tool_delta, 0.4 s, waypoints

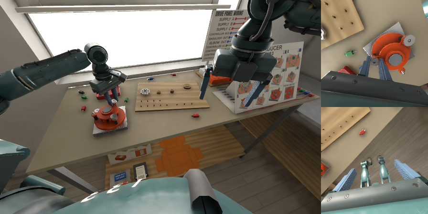R 181 207 260, 0 100 0, 97 0 -26, 110. L -218 345 412, 0 100 0, -52 0 -85, 24. Base. Camera 426, 0 68 73, 100 0 0

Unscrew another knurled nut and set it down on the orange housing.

R500500500 L500500500501500405494 B500500500
